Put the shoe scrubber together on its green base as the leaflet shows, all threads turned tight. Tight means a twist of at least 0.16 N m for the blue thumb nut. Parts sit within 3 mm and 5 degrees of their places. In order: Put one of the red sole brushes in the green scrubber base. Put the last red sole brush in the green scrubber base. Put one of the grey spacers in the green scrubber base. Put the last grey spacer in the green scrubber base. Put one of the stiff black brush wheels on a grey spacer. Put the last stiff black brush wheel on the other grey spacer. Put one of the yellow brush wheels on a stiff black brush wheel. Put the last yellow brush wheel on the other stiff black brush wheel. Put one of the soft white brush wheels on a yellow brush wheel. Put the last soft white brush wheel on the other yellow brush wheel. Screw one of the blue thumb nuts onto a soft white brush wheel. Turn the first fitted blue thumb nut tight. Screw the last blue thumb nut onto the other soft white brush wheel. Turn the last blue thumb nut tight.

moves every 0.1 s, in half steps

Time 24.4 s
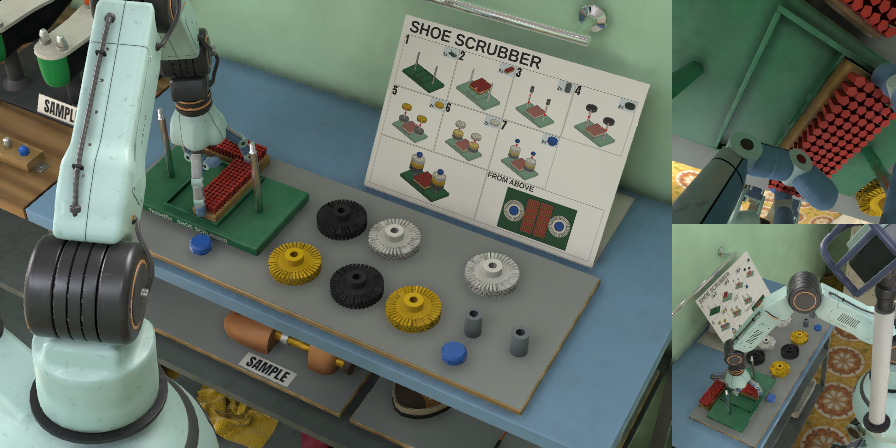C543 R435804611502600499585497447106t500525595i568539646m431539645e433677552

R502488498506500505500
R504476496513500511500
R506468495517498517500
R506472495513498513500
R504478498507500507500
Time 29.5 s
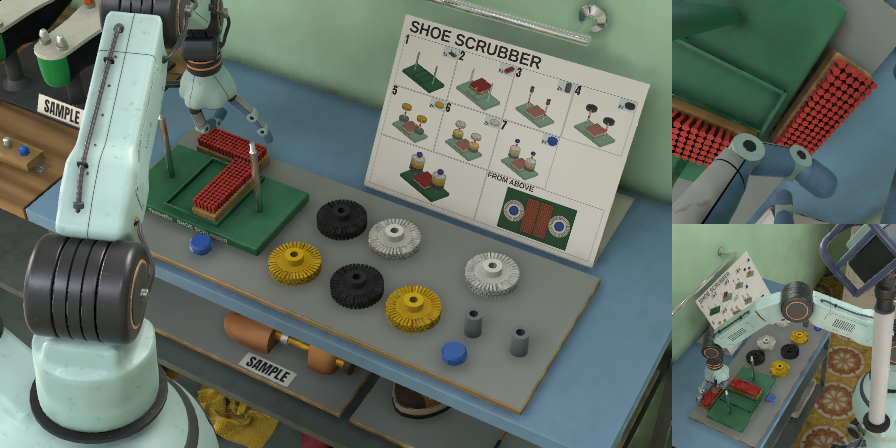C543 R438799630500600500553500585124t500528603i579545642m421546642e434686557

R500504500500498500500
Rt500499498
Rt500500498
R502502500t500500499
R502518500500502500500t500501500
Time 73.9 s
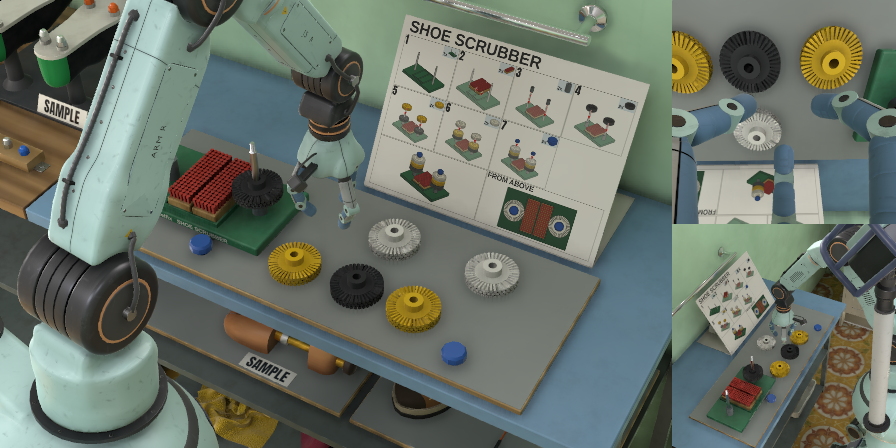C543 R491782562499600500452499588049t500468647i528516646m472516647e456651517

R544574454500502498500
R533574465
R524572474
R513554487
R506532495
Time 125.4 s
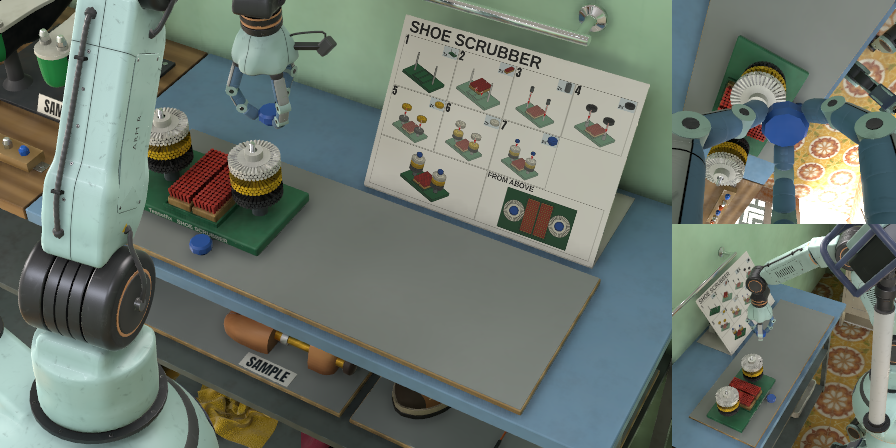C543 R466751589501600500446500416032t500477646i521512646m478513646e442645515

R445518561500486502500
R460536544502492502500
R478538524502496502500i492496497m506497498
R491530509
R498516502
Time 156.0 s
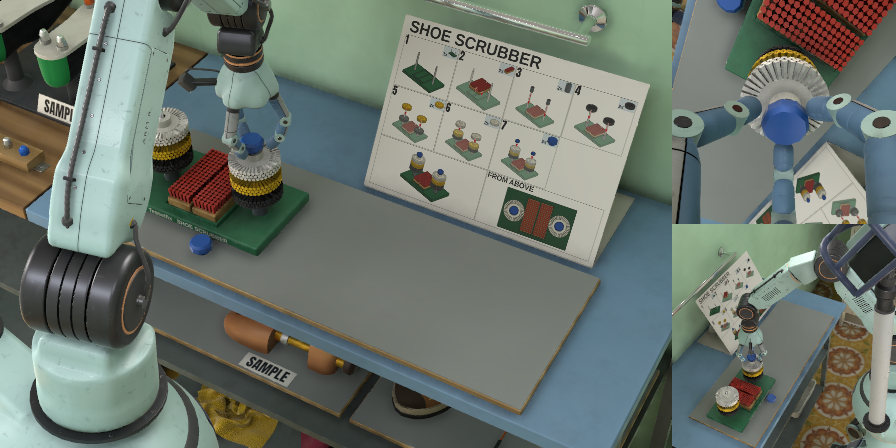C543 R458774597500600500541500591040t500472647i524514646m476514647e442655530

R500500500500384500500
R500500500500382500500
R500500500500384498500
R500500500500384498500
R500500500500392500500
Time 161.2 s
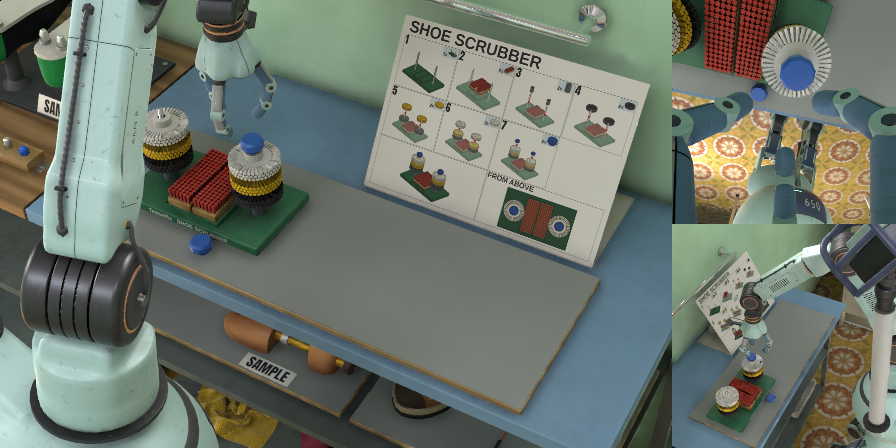C543 R452757593500600500574500433055t500464647i531516646m470519647e438647520

R455498468500402500500i501503500
R457516470500400500500
R459528471500398500500
R464536475500398500500
R470542479500398500500
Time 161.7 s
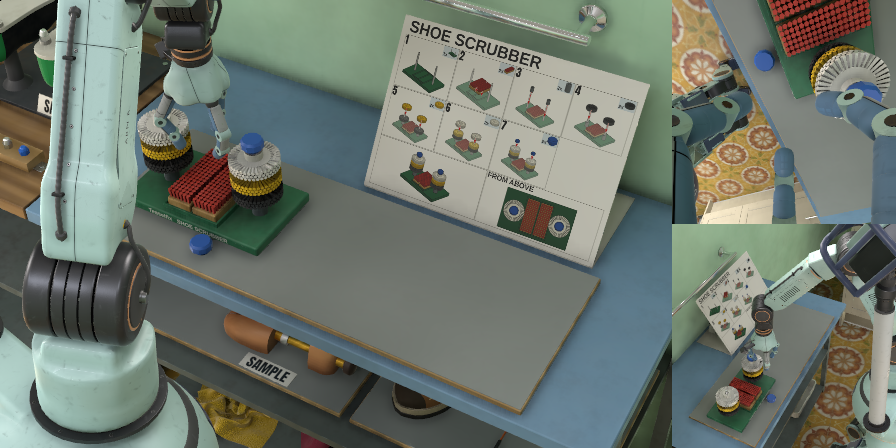C543 R441763585500600500597500523056t500464647i532518646m469518647e435645516

R474548480500400498500
R479554484500404498500
R481570486500416500500
R483584487500434500500
R485594491500462500500
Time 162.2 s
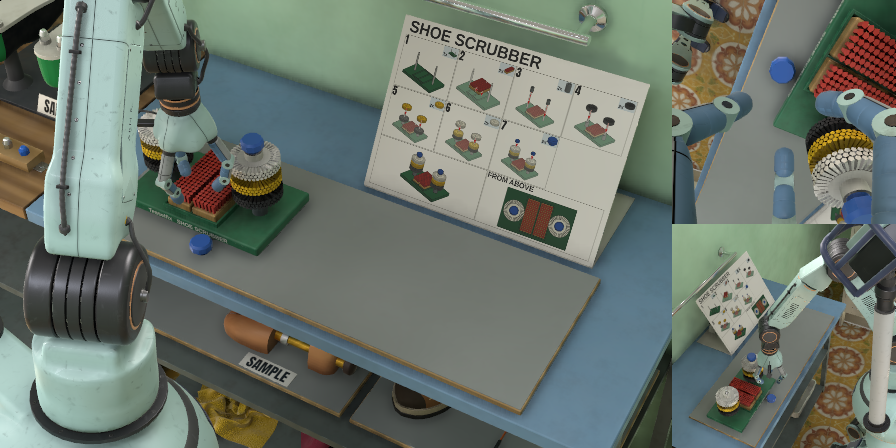C543 R435783581500600500554500584056t500464647i532518646m469518647e434649525

R490596495
R496590496
R500578498
R500556500
R500536500
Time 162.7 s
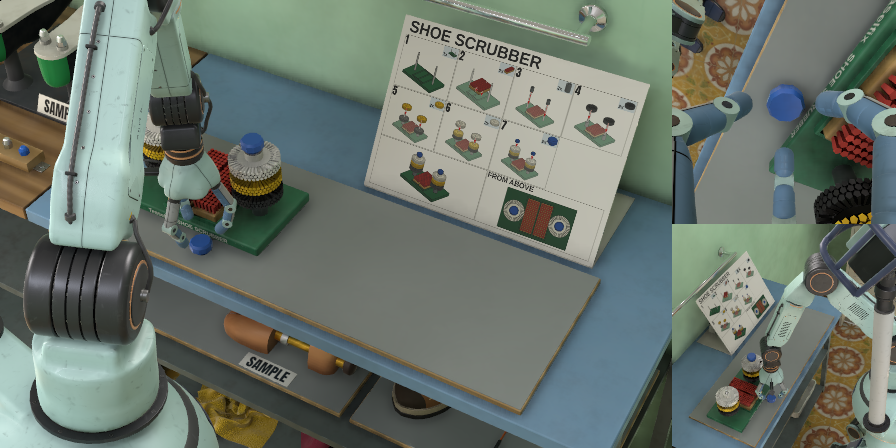C543 R434804580500600500553500585056t500464647i532518646m469518647e435662539

R500516500
hold
hold
R500512502t500505500i496498500m505497500
R502524502
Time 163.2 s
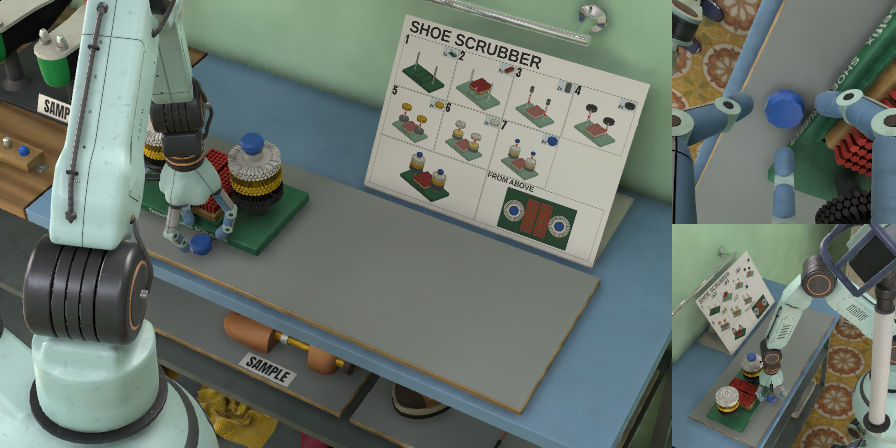C543 R434807580500600500553500585052t500466647i530517646m471517647e435664541

R502528502t500505500i496498500
R502526502t500505500i496498500m505497500
R500520500t500505500i496498500m505497500
R500512500t500505500i496498500m505497500
Rt500505500i496498500m505497500
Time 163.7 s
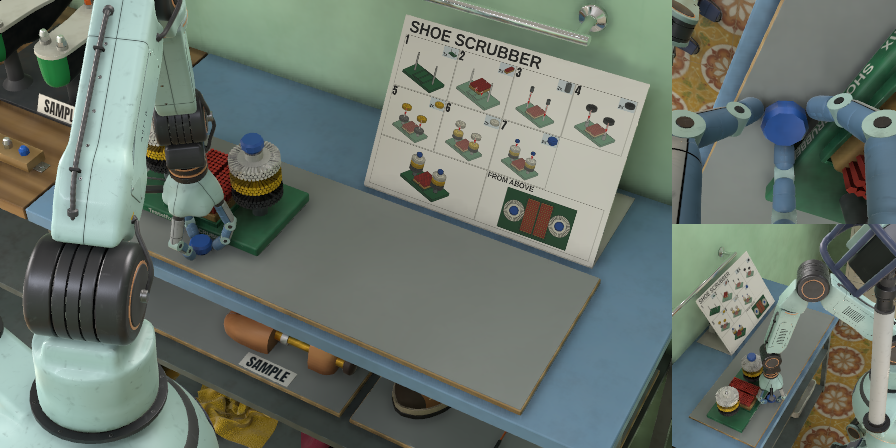C543 R434812580500600500553500585038t500473647i525514646m477513647e436668545

Rt500505500i496498500m505497500
Rt500505500i496498500m505497500
Rt500501500i499500500m502499499
Rt500504498i495497498m506496497
Rt500507497i491494496m510494495
R500498502t500509496i489493495m512493494
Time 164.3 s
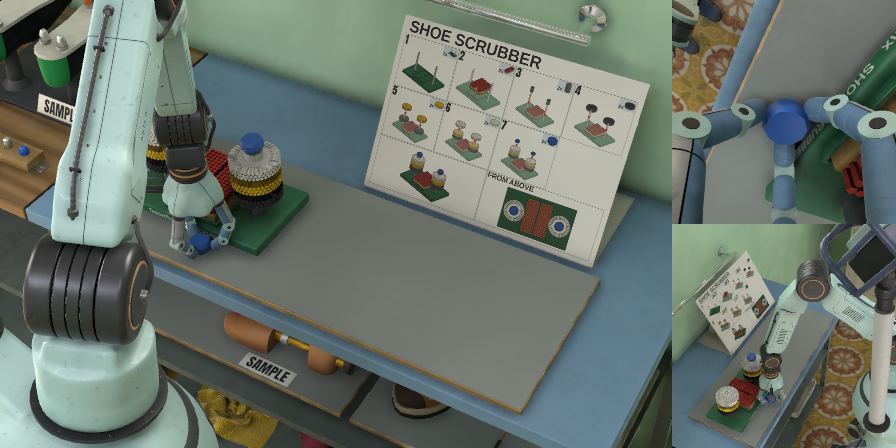C543 R434812580500600500553500585032t500477647i522513646m481511647e436668545

R500488500
R500472500i489495496
R500448500500494500500t500505498i493497497m507496497
R500424498500484500500
R500408498500462500500i493496497
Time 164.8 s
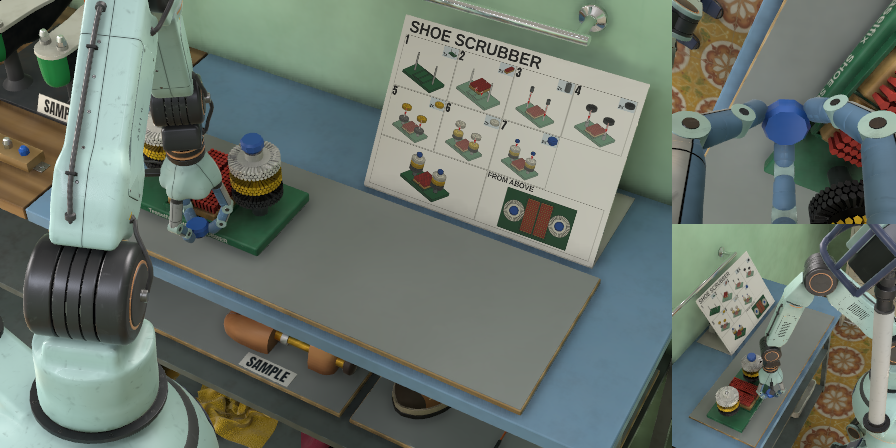C543 R434801580500600501548499588031t500477646i522513646m481511646e435660538

R498400498498438500500t500506498i492496497
R498406500498418498500t500507497i491495496m509495496
R500412502500404498500t500508497i490495496m510494496
R500418504500398500500i489494496m510494495
R497420506498394500500
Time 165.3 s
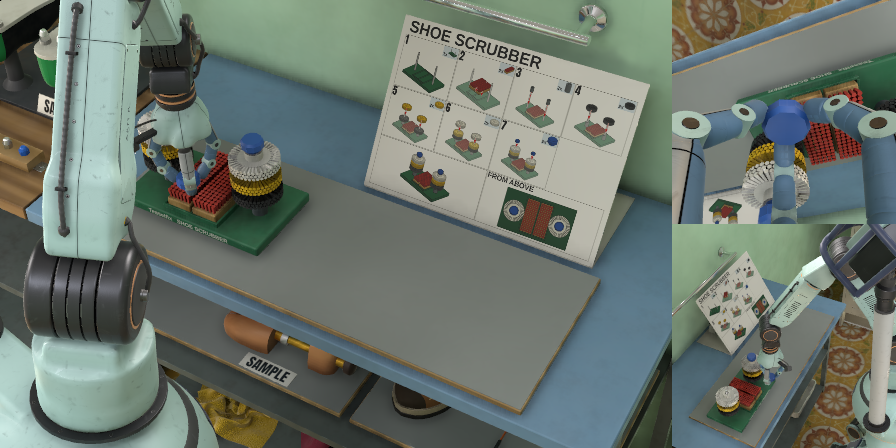C543 R434775581500600501471499596031t500477646i522513646m481511646e433647521

R493424517500394498500
R488426527500394498500
R485434537500394500500
R484440548500394500500
R481448556500394498500
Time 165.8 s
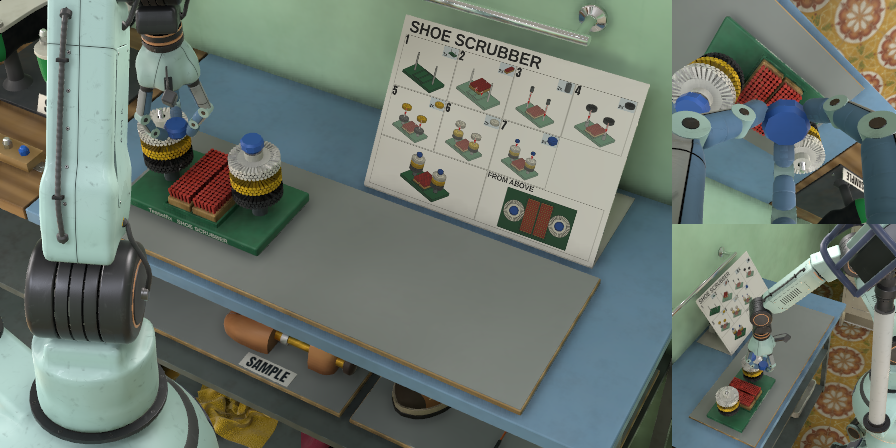C543 R431755589500600500404500527031t500477646i522513646m481511646e431644515

R477454560500396498500
R475462564500396500500
R474468569500396500500
R474474573502396500500
R472486575502398500500
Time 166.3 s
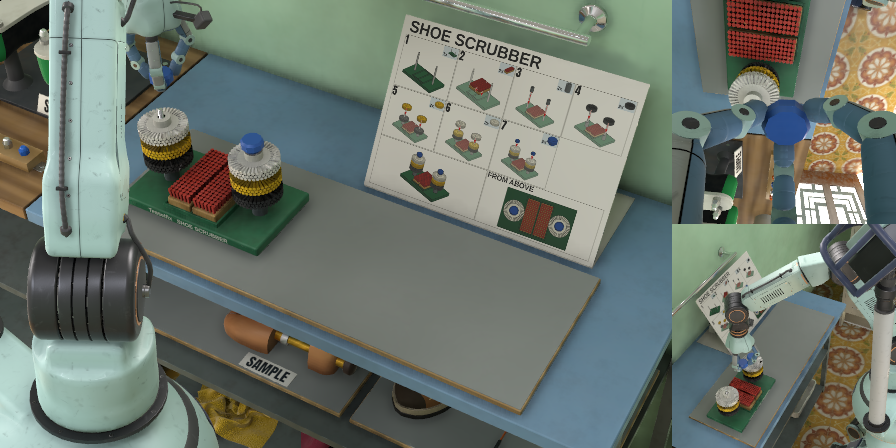C543 R424745607500600500425500434031t500477646i522513646m481511646e428649526

R474508571502410500500
R477532562502428500500
R484554544502448500500
R492566523502466500500
R499554508502482500500
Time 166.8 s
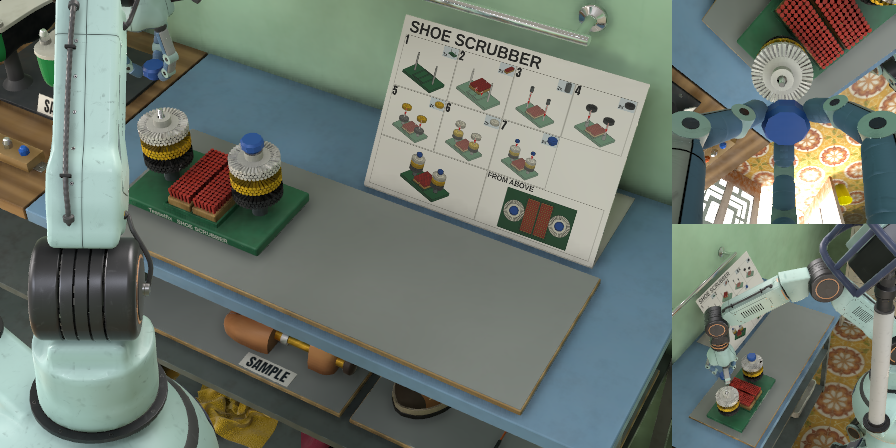C543 R419755621500600500478500402031t500477646i522513646m481511646e425660539

R500534502500494500500
R500516500500498500500t500507498i491495497m509496497
Rt500505498i493496498m507497498
hold
Ri493496497m507496497
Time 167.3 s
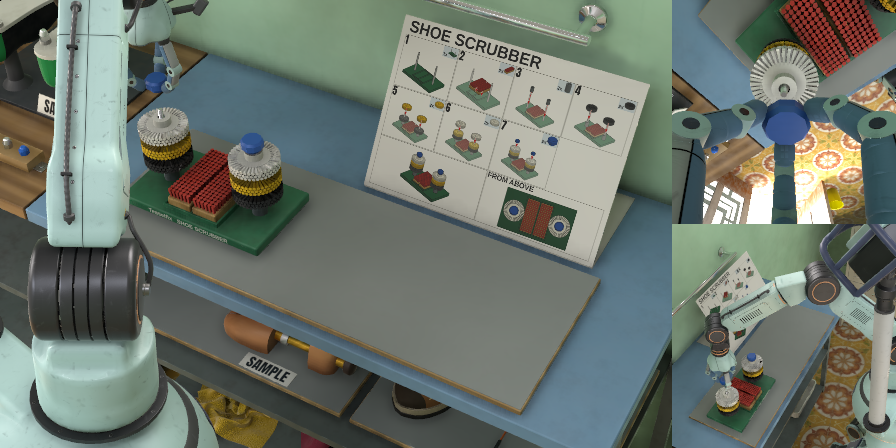C543 R419760621500600500481500402031t500477646i523513646m481512647e425662541

R500504500
R498520502
R498536502
R498538502
R500532500
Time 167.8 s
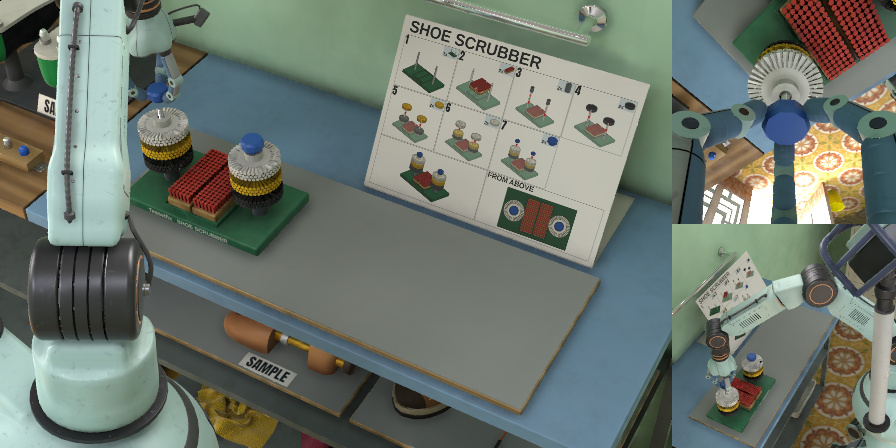C543 R418765622500600500481500402031t500477646i522513646m481511647e425664543

R500524500
R500518500
R500514500
R500510500
R500506500
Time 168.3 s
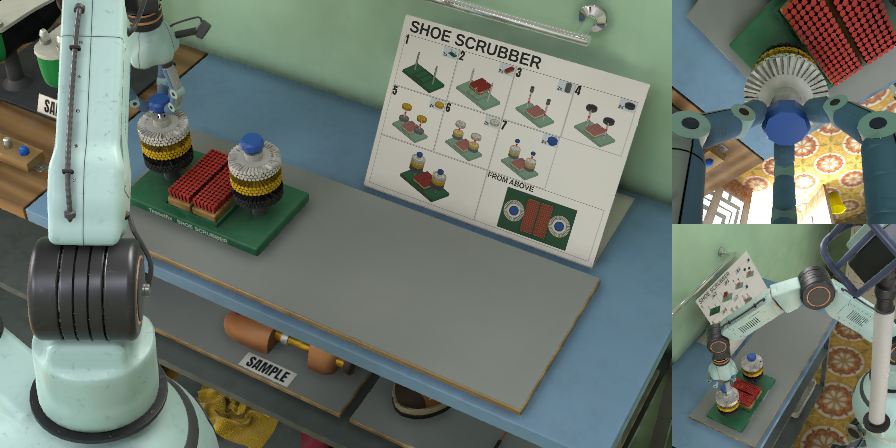C543 R418771622500600500481500402031t500477646i522513646m481511647e425666545

hold
hold
hold
R502506500t500508497i490494496m510495496
R502512500i489494495m511494495
hold
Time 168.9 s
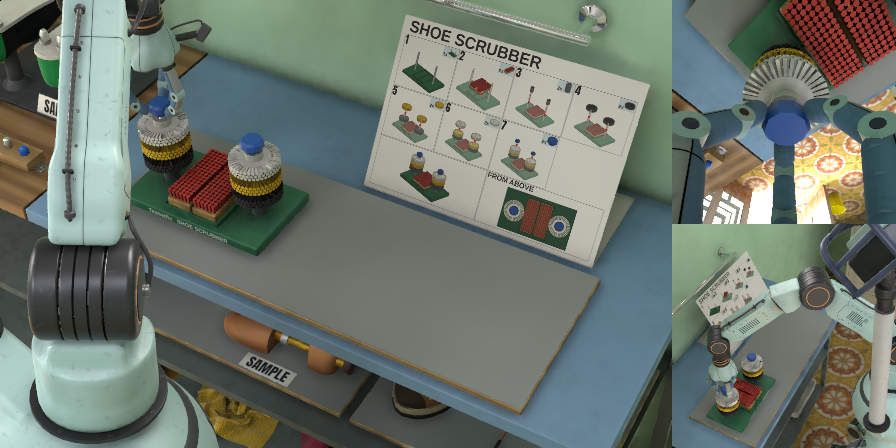C543 R418773622500600500481500402031t500477646i522513646m481511647e425667545

R500504500500502500500t500510496i488492495m513493494
R502502500500514500500t500511496i487491494m515492493
R502500500500532500500t500512495i485491493m517492492
R502500502500564500500
R504502502500596500500
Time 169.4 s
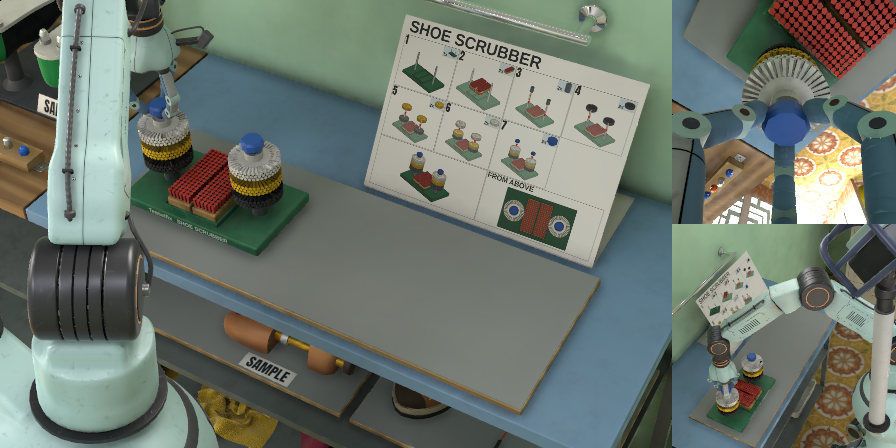C543 R418773622500600500456500410030t500478646i522512646m481511646e425667545

R504502502500612500500m516491492
R504500500500616500500
R504500500500616502500
R504502500500614502500
R502502500498612500500
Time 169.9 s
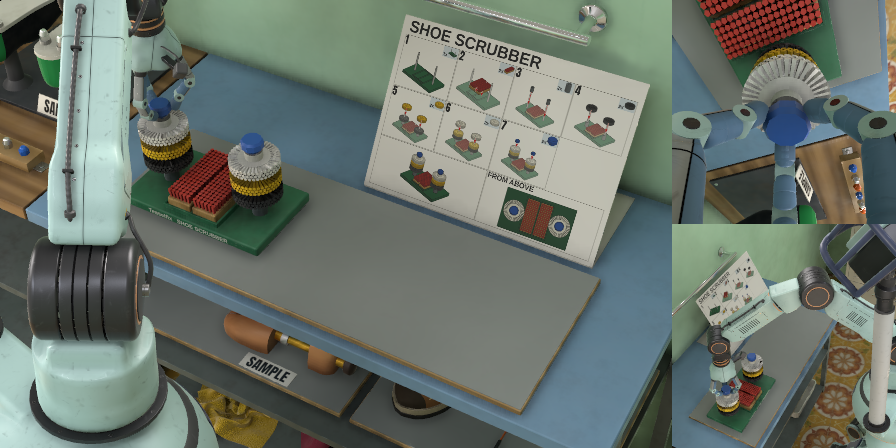C543 R419773622500600501400500497030t500478646i522513646m481512646e425667545

R502500500498614500500
R502500500500614502500
R502502498500614502500
R502502498500614500500
R502500498498616500500
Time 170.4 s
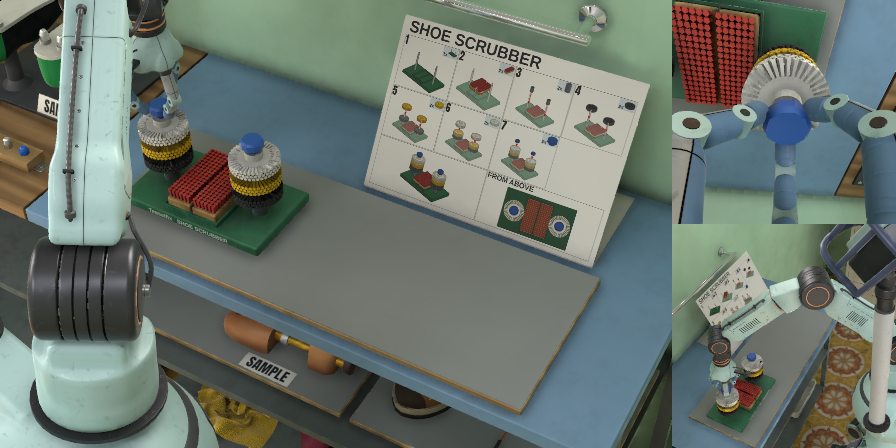C543 R419773622500600500450500587030t500478646i523512646m482512646e425667545

R500500498500614502500
R500502500500614502500
R500500500500614502500i482493493m514490493
R500500500500614500500
R498502500500614500500
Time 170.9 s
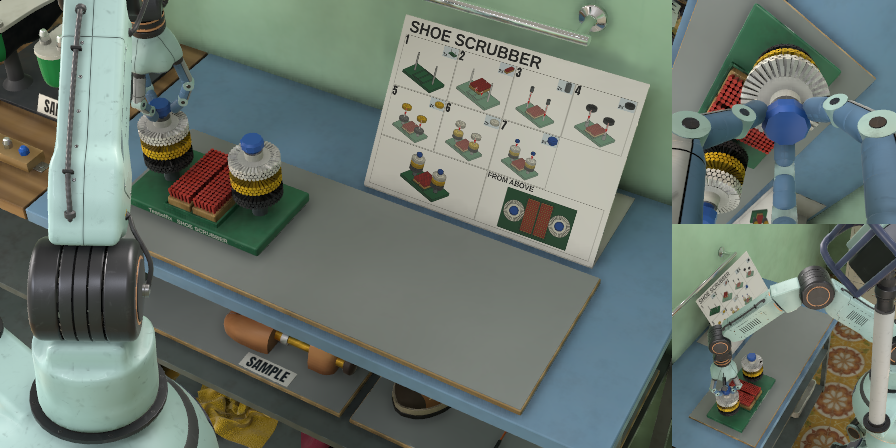C543 R419773621500600500553500585030t500477646i522512646m482511646e425666545

R498502500500614502500
R500500500500614502500
R500500502498614502500
R500502502498614500500
R500502502500614500500
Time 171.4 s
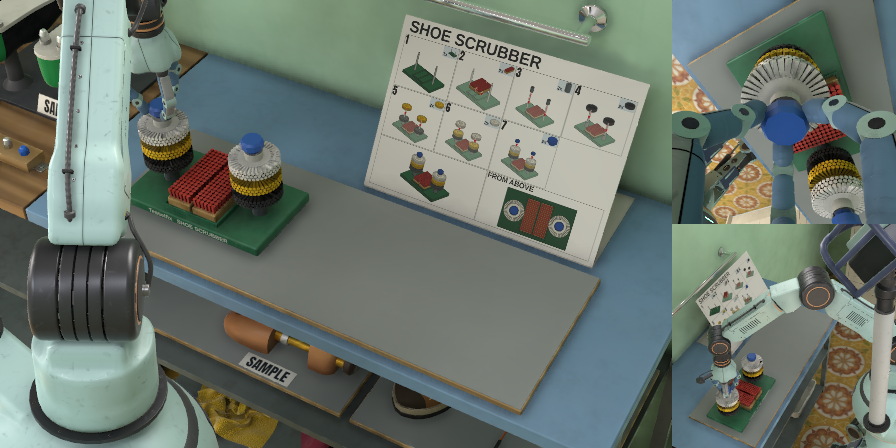C543 R419773621500600500600500493030t500477646i521512646m481510646e425667545

R500502502500614500500i485492493m516493493
R500502502500614500500
R500502502500614500500
R500500502500608500500
R502500502500566500500
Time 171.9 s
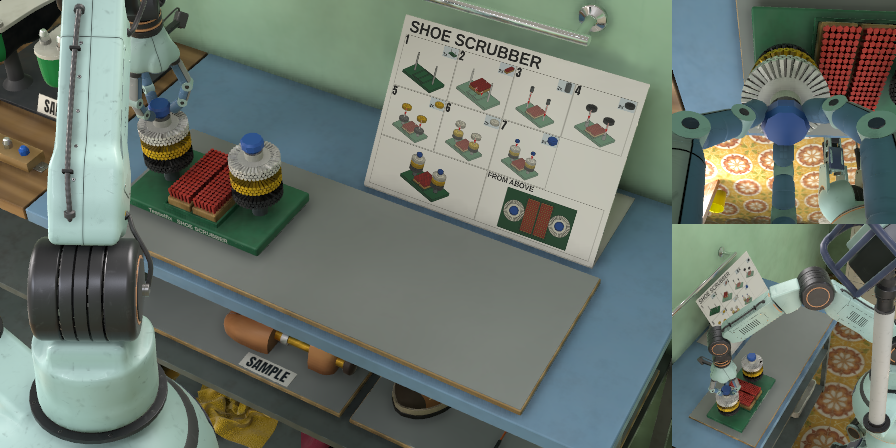C543 R418773621500600500542500409030t500477646i521512646m481510647e425667545

R502502502500522500500
hold
hold
R502502500500498500500t500509496i488494495m512494494
R502502500500496500500t500503499i496498499m504498499
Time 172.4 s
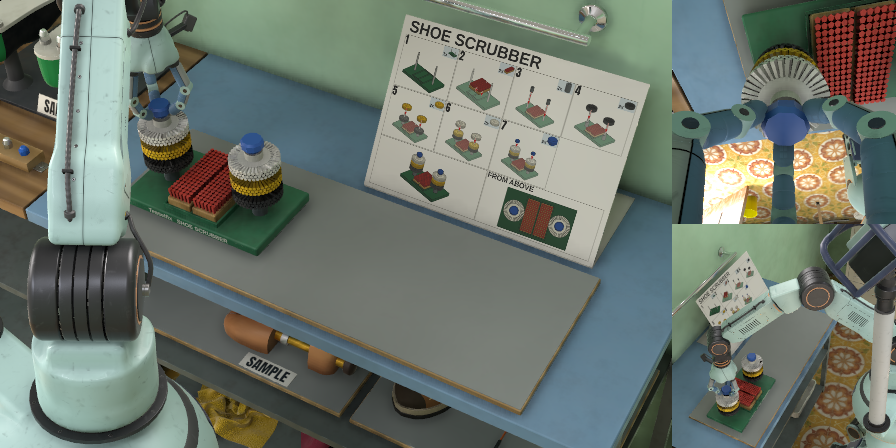C543 R418773621500600500533500406030t500477646i521512646m481511647e425667545

R502502502500492500500t500499500i501500500m499501500
R502500500500480500500t500497500i503501500m498502500
R502500500500442500500t500496500i503501500m497502500
R502500500502406500500i503501500
R502500502502390500500i499500500
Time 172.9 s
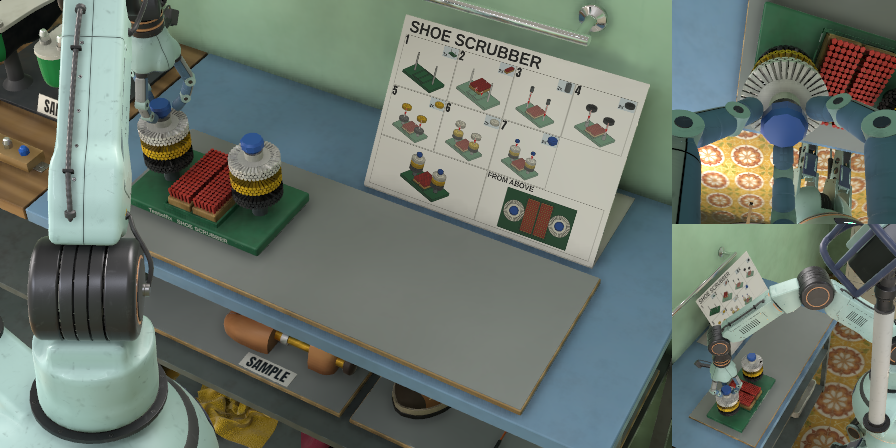C543 R419773621500600500576500435039t500473646i525514646m477513647e425667545

R502498500500386498500i499500500m498502500
R500500500500386498500t500499500i499500500
R500500500500386500500i501500500
R500500500500386500500
R502498500502386500500
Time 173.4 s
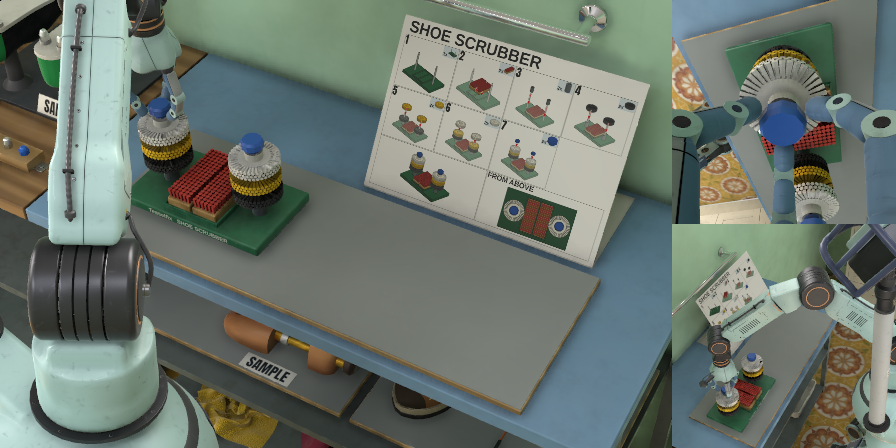C543 R419773621500600500593500537041t500472646i524514646m475514647e425667545

R500498500502388500500
R500500500500386498500
R500500500500386498500
R500500500500386500500
R500500500500388500500
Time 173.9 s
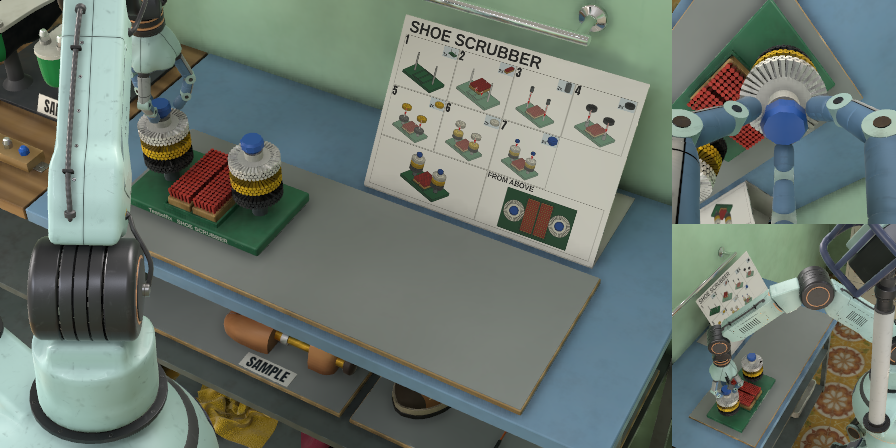C543 R419773621500600500511500599041t500472646i525514646m475514647e425666545

R500500500500388498500
R500500500500388498500
R500500500500386500500
R500500500500386500500
R500500500502386500500
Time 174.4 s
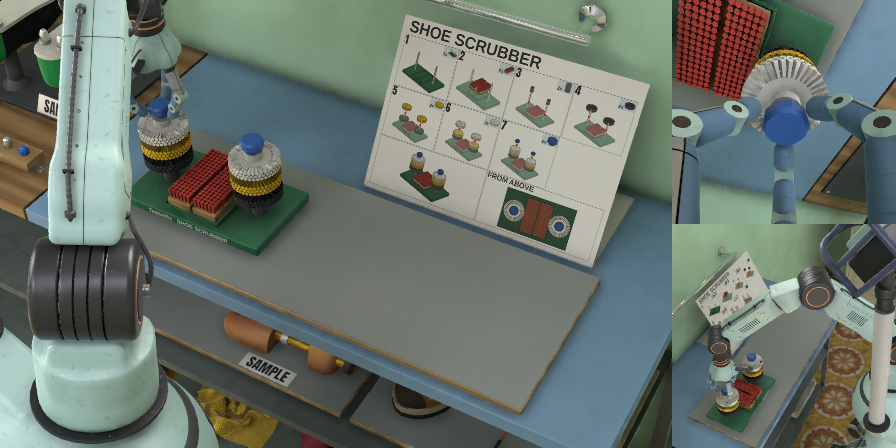C543 R419773621500600500424500565041t500472646i525514646m475514647e425667545

R500500500502388500500
R500500500500386498500
R500500500500386498500
R500502500500388500500
R500500500502386500500
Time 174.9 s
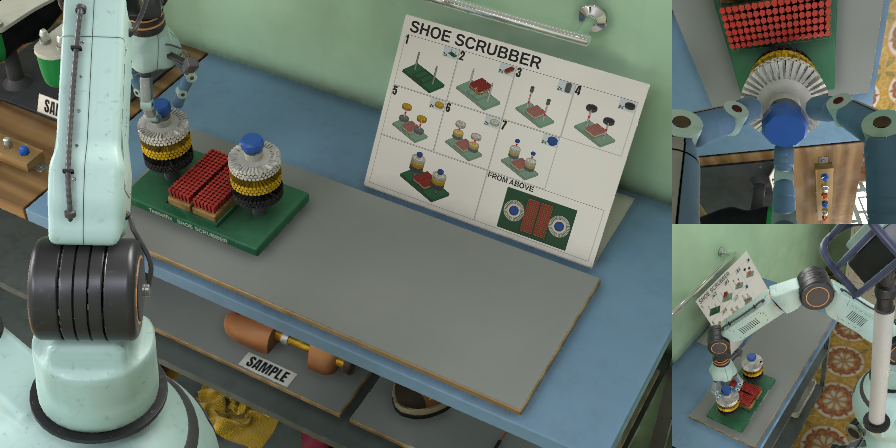C543 R419773621500600500407500464041t500472646i525514646m475514647e425667545

R500500500502386498500
R500500500502386498500
R500500500500394500500
R500500500500436500500
R500500500500478500500
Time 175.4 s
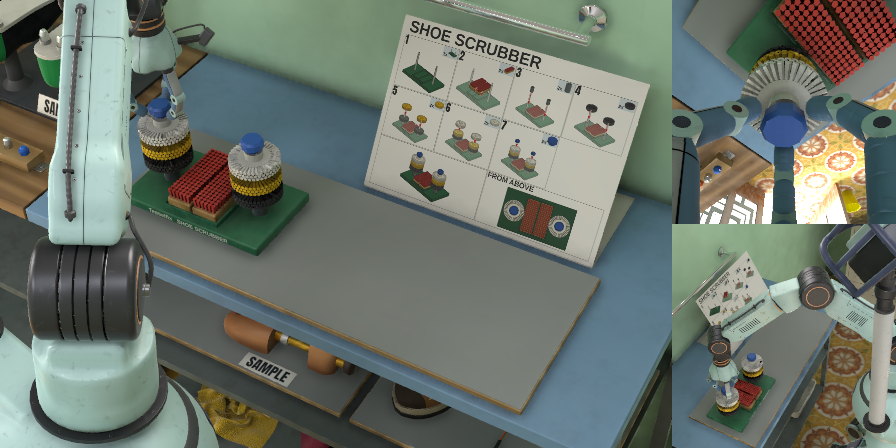C543 R419773621500600500473500404041t500472646i525514646m475514647e425667545

R500500500500496500500
hold
Rt500504500i497499500m505497499
R500500500500502500500
Rt500504501i497499501m505497500
R500500500500504500500t500504501i497498501m500500499
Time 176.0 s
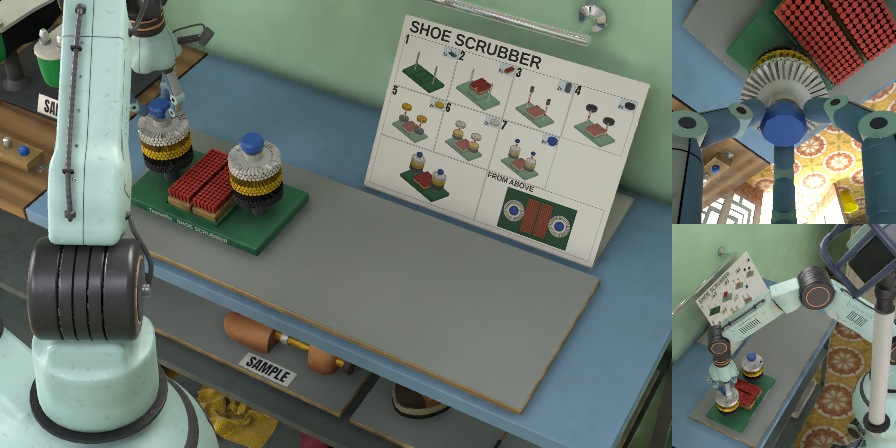C543 R419773621500600500474500403035t500475647i522513646m477513647e425667545

R500500500500512500500t500505500i496498500
R500500500500530500500t500500499i495497499m500500499
R500500500500552500500t500505498i495498498m506496498
R500500500500580500500t500510496i489494495m513492496
R500500500500604500500t500512496i488495495m514491495
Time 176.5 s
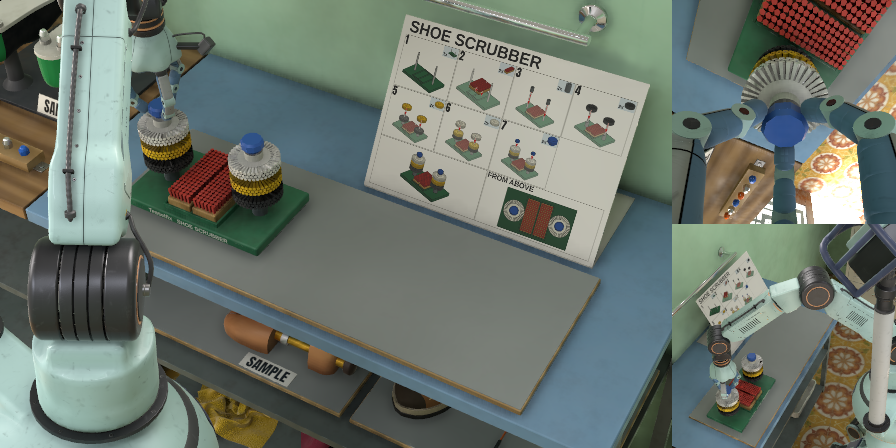C543 R419773622500600500438500421032t500477647i521511647m478513646e425667545

R500500500498616502500i487494494
R500500500498618502500t500512495i485493493m514491494
R500500500500616500500t500513495i483492492m516490493
R500500500500618500500t500513494i482492491m516489492
R500500500500618502500
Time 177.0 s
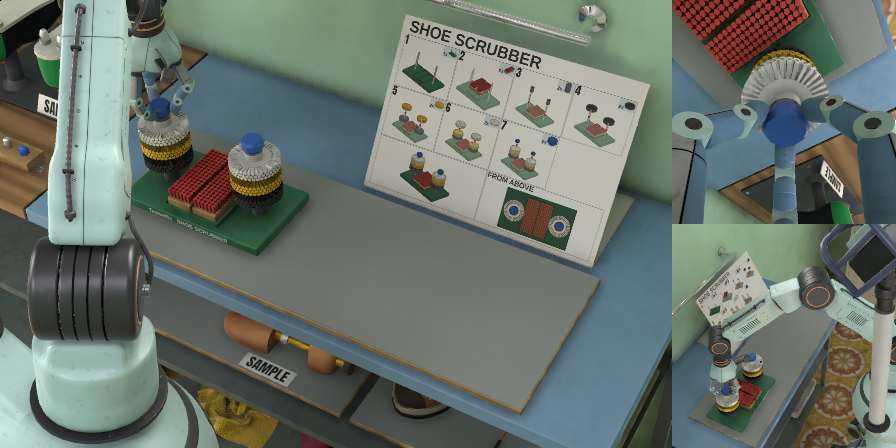C543 R419773621500600500402500521031t500478647i521511647m479513646e425667545

R500500500498616502500
R500500502498618500500
R500500502500618500500
R500500502500616502500
R500500502500616502500i481493491
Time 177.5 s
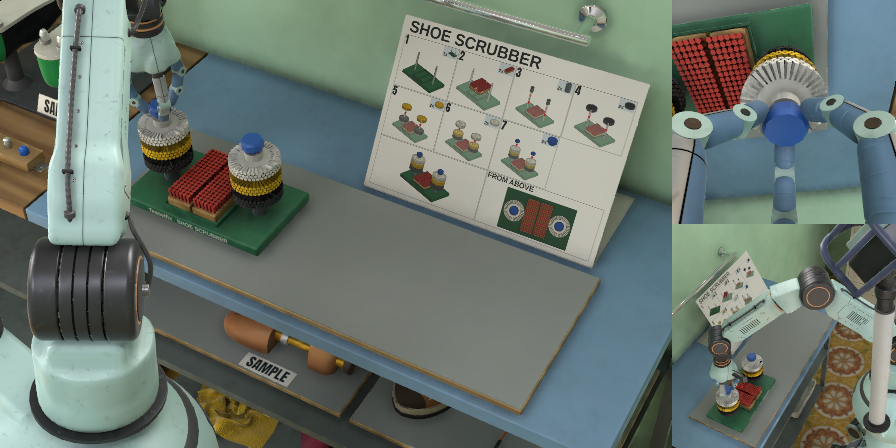C543 R419773621500600500475500597031t500478647i521511647m479513646e425667545

R500500502500618500500
R502500502500618500500
R502500502500618502500
R502500502500618502500
R502500502500618500500
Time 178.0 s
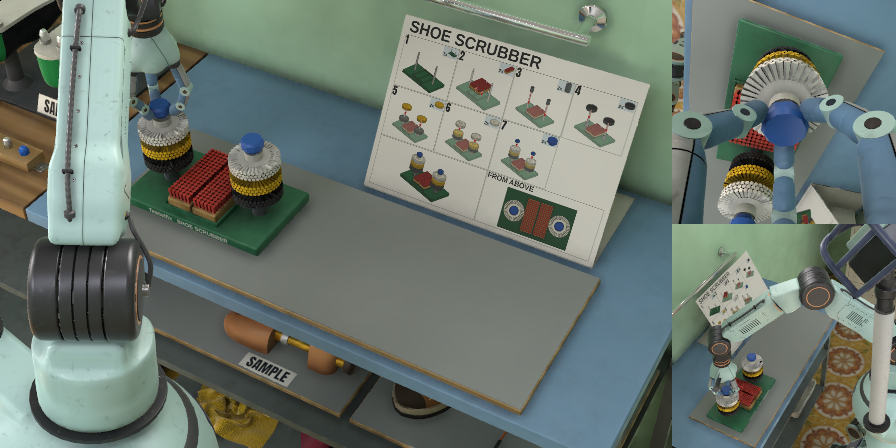C543 R419773621500600500576500565031t500477647i521511646m479512646e425667545

R502500502500616500500
R504500502500618502500t500514494i481494491m515490493
R504500500500620502500
R504500500500616500500
R502500500500616500500
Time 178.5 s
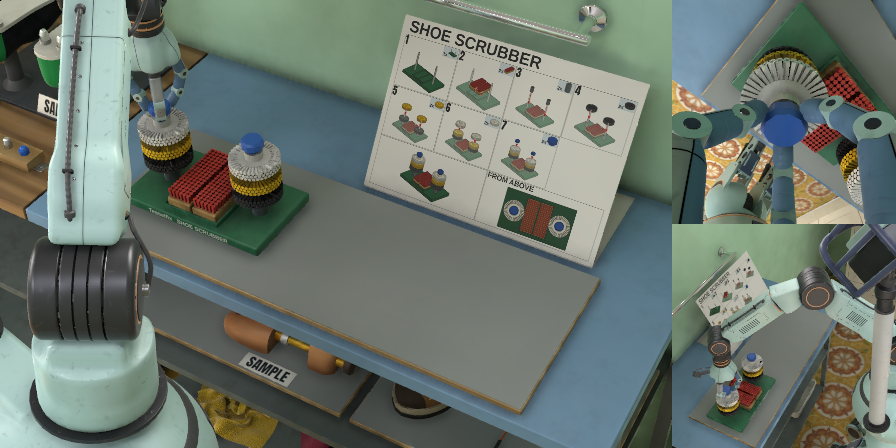C543 R419773622500600500592500460030t500477647i520511646m479511646e425667545

R502500500500618500500
R504500500500608500500
R502500500500568500500
R502500498500524500500m517492492
hold
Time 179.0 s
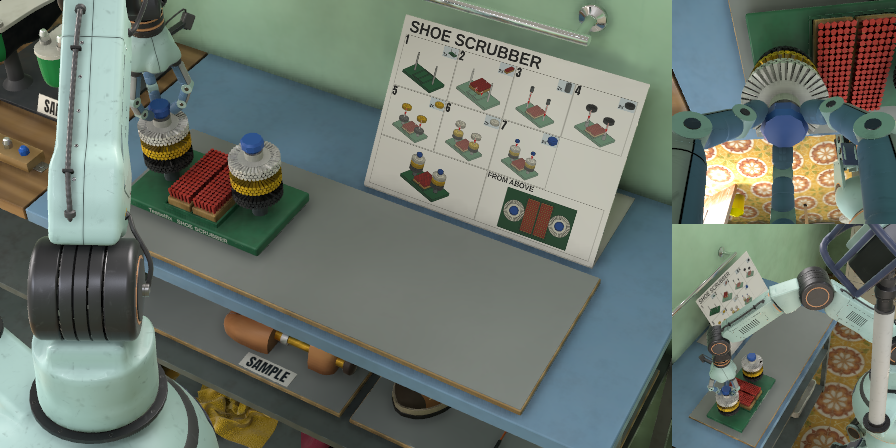C543 R419773622500600500539500408031t500478647i520511646m478511646e425667545

Rt500513495i484494493m516493494
Rt500510496i487495495m513494495
R502500498500498500500t500503499i496498499m504498499
R502500498500496500500t500499500i501500500m499500500
R502500498500492500500t500497500i502502500m497501500
R500500500500480500500t500496500i503503500m497502500
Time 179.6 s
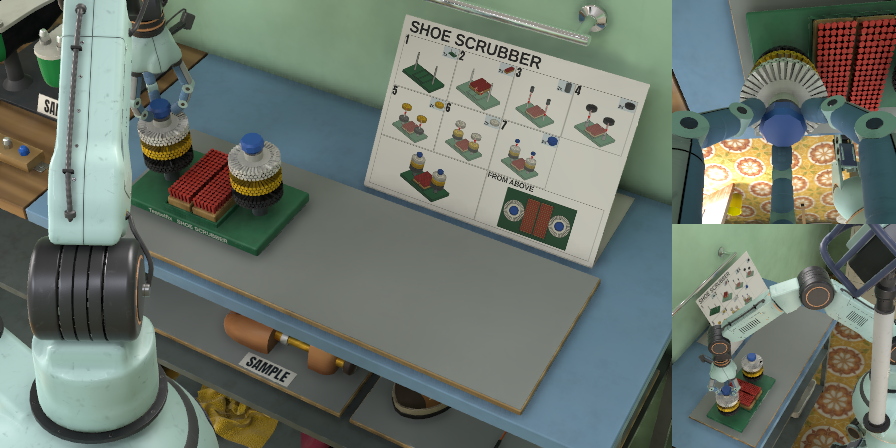C543 R419773621500600500544500410036t500474647i521512647m475512647e425667545

R500500500500444498500
R500500500500408498500i502501500
R500500500500392500500t500499500m501501500
R500500500500388500500i501500500
R500500500502388500500
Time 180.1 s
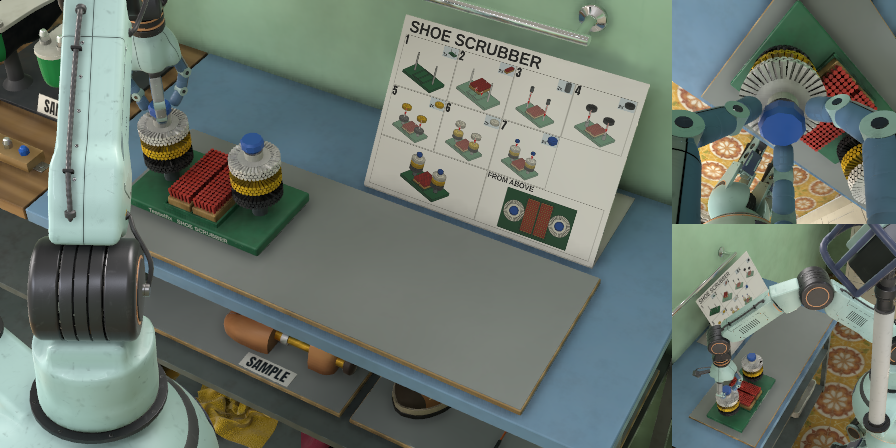C543 R419773621500600500598500478040t500472647i524514647m475514647e425667545

R500500500502388500500
R500500500500386498500
R500500500500388498500
R500500500500390500500
R500500500500390500500
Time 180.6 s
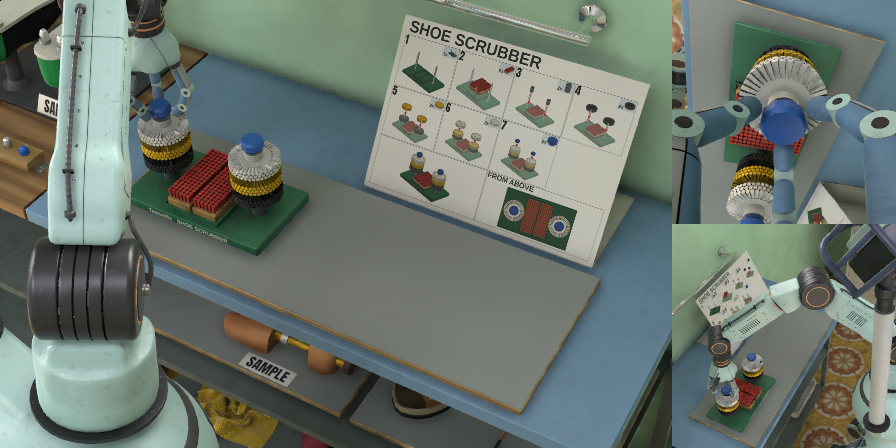C543 R419773621500600500566500575040t500472647i524514647m475514647e425667545

R500500500500386500500
R500500500500388500500
R500500500502388500500
R500500500502388498500
R500500500500390498500
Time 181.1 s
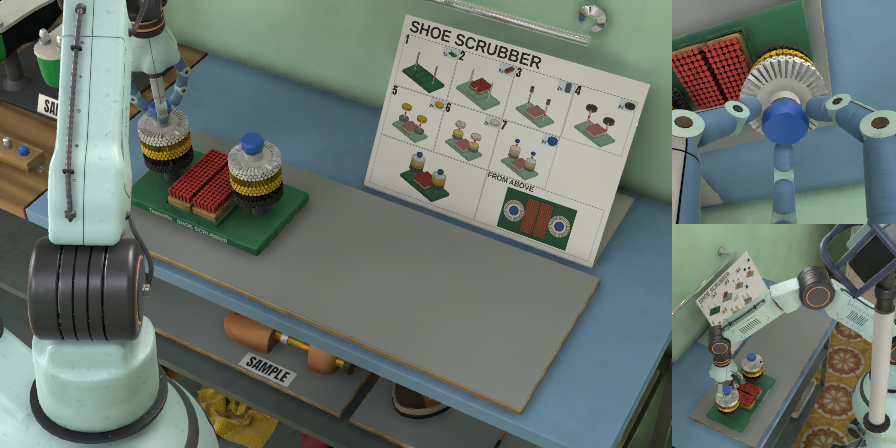C543 R419773621500600500466500594040t500472647i524514647m475514647e425666545

R500500500500388498500
R500500500500388500500
R500500500500386500500
R500500500500388498500
R500500500502388498500
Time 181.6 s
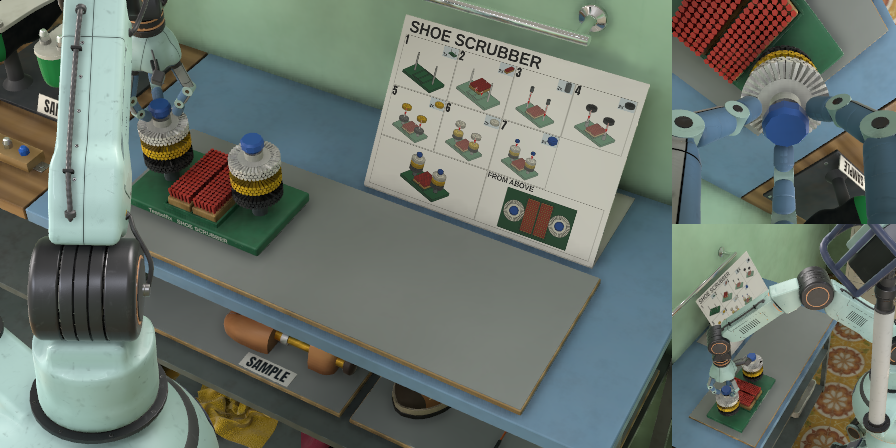C543 R419773621500600500403500526040t500472647i524514647m475514647e425667545

R500500500502388500500
R500500500500388500500
R500500500500388498500
R500500500500388498500
R500500500500388500500
